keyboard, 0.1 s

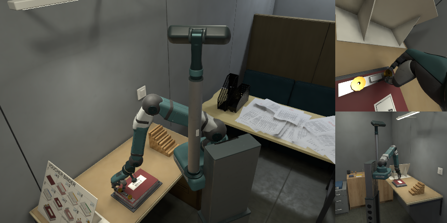R -318 1122 925, 0 100 -2, -100 0 -2, 8, tips 11 30 124, 15 62 125, 7 44 66. Base. Camera 1188, -2 54 84, 100 4 0

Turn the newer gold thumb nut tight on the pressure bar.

> x8 thumb -3 -13 3 index -2 12 3 middle 0 0 2
